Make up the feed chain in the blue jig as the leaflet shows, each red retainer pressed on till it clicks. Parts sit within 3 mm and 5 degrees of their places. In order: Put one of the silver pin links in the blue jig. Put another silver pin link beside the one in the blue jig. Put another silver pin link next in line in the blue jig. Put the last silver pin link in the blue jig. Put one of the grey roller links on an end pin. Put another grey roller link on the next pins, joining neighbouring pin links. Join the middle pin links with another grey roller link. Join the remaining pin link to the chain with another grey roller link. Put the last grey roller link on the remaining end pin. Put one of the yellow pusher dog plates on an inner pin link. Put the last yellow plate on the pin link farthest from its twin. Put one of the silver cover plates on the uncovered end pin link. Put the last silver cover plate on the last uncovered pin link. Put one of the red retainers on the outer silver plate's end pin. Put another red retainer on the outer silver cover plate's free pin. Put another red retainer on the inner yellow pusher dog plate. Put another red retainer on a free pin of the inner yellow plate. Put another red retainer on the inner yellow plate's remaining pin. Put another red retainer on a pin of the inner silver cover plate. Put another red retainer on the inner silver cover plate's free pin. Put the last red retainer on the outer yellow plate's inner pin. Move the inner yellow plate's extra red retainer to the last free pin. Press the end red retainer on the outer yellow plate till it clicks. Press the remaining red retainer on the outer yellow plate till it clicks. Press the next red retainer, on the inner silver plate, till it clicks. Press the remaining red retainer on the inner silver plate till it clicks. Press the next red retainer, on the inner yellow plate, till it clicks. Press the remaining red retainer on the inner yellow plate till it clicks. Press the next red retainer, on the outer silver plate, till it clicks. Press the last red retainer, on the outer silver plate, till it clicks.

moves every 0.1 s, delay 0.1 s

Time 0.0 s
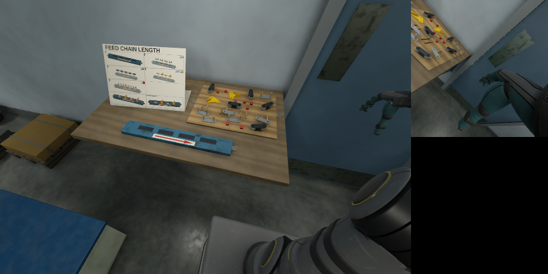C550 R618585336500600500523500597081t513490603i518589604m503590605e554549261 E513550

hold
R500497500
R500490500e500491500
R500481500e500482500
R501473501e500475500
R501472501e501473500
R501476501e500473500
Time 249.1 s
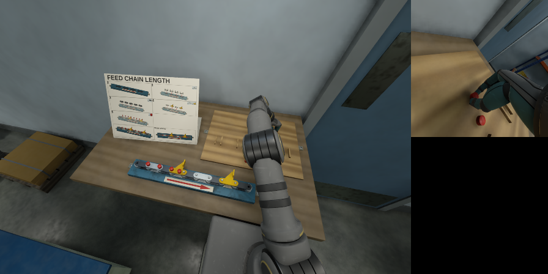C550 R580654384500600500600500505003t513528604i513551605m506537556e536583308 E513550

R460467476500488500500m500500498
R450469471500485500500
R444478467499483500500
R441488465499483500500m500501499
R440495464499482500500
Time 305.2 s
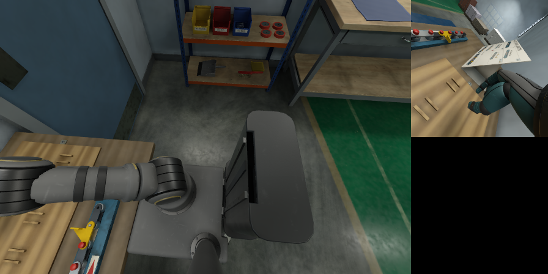C562 R348619246499600500505500400013t512521604i512558606m505536563e420572266 E415562

R542510482501475499500
R529512488501483499500
R515509494500490499500
R507505497
hold
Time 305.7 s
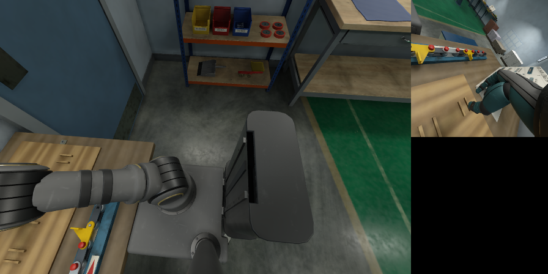C562 R362623240500600500534500406013t512521604i512558606m505536563e427565261 E415562

R501500500500500500500
R500500501
hold
hold
E505500
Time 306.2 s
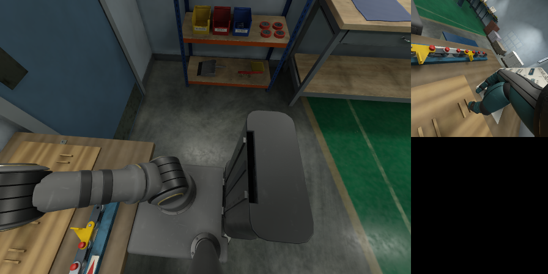C562 R362623239500600500535500406013t512521604i512558606m505536563e428565260 E415562

E518501
E538501
E563502
E588502
E612503
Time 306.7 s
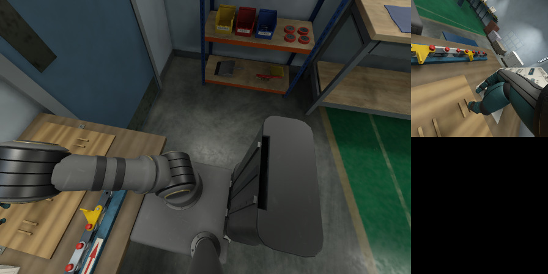C563 R364623257500600500523500403013t512521604i512558606m505536563e431565269 E428562

E633504
E651504
E666504
E677505
E684505
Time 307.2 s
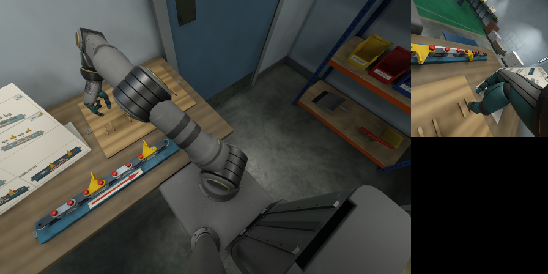C563 R409623341500600500455500411013t512521604i512558606m505536563e469565307 E467563

E686505
E684505
E677505
E667504
E652504
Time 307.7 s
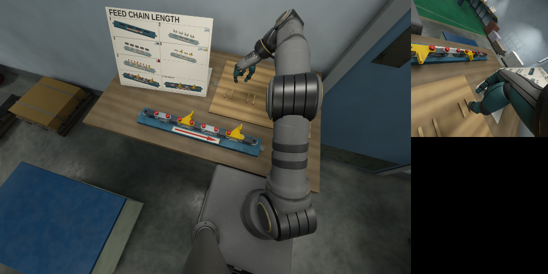C565 R536621370500600500401500486013t512521604i512558606m505536563e543562302 E523565

E634504
E613503
E590502
E564502
E537501
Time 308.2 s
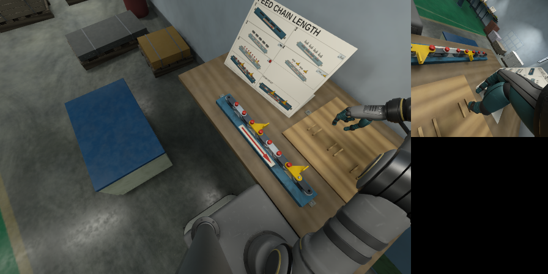C566 R609620317500600500416500554013t512521604i512558606m505536563e569562261 E560566

hold
hold
hold
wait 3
E498500
E483498
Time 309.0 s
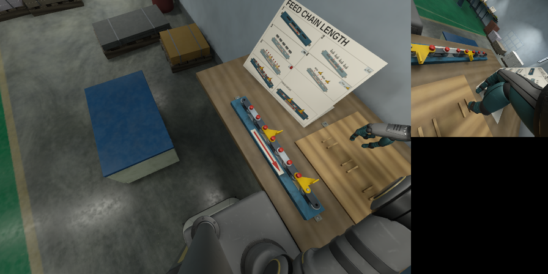C566 R618620302500600500424500565013t512521604i512558606m505536563e572562251 E565566

E454495
E419491
E388487
E368485
E364484
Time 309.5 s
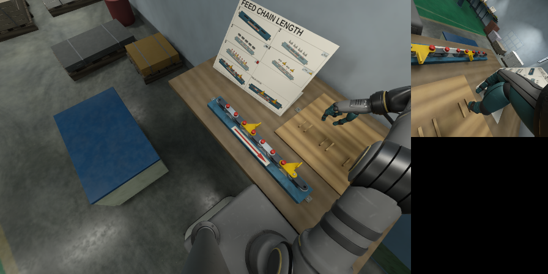C564 R605623323500600500411500546013t512521604i512558606m505536563e571565264 E550564

E376485
E403489
E440493
hold
hold
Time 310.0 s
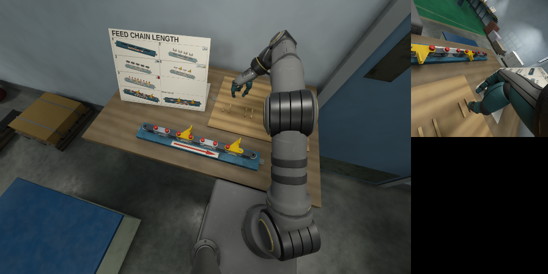C560 R534622369500600500401500485013t512521604i512558606m505536563e542564301 E515560

hold
hold
hold
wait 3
B498500500
B492500500
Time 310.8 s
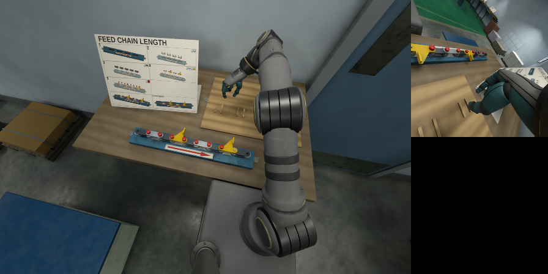C560 R526623368500600500402500480013t512521604i512558606m505536563e537565301 E513560

B483500500
B474500500
B464500500
B456500500
B448500500
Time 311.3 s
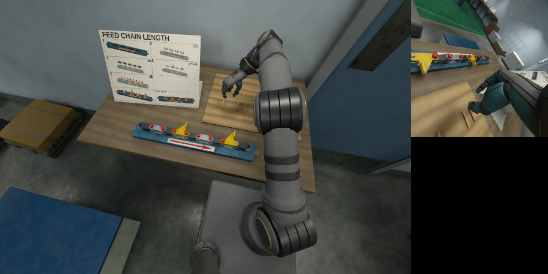C560 R523623373500600500402500479013t512521604i512558606m505536563e535565305 E513560

B442500500
B436500500
B432500500
B429500500
B428500500
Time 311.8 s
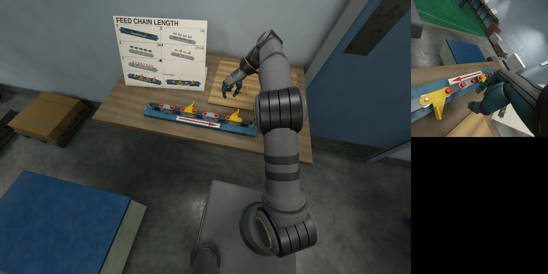C559 R524623366500600500402500479013t512521604i512558606m505536563e536565298 E513560

B428500500
B430500499
B432500499
B436500500
B442499500
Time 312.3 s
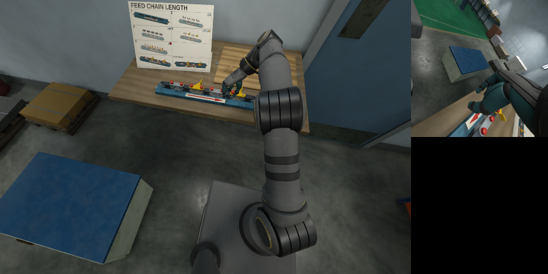C560 R519619364500600500402500480013t512521604i512558606m505536563e530561297 E513560

B449499500
B456500500
B465500500
B474500500
B483500500
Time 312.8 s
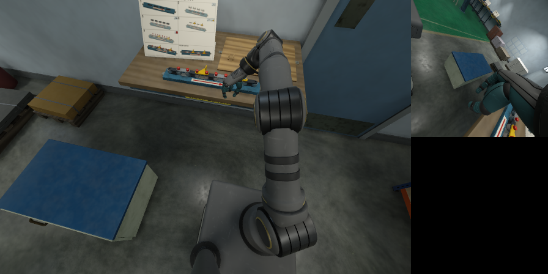C560 R524622369500600500402500479013t512521604i512558606m505536563e536564302 E513560

hold
hold
hold
hold
hold
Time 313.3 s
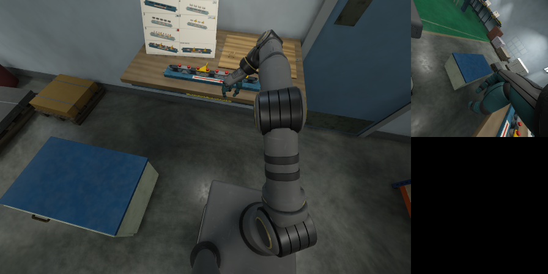C560 R523624370500600500402500479013t512521604i512558606m505536563e535565302 E513560

hold
R501502500
R501506500e500507500
R501512500e500513500
R501517500e500519500
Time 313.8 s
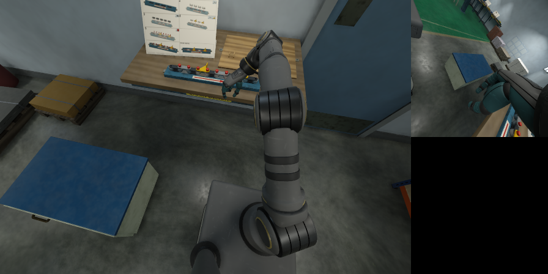C560 R523625369500600500402500479013t512521604i512558606m505536563e535567302 E513560

R501522500e500522500
R501527500e500525500
R500531500e500527501
R500530500e500527500
R501529499e500527500
